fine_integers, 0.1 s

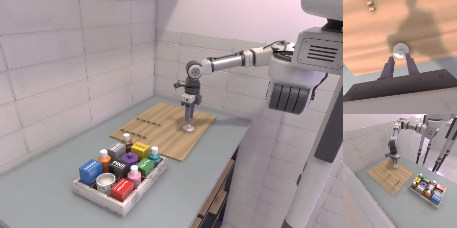R 632 -134 76, 0 0 -100, 16 -99 0, 31. Base. Camera 140 711 562, 52 -74 -44, -80 -60 6
63248,-13422,7594,-31295,-2550,-35,3137,0,0,0

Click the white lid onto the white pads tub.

63198,-13823,5785,-31336,-2564,-70,3137,-23,14,0
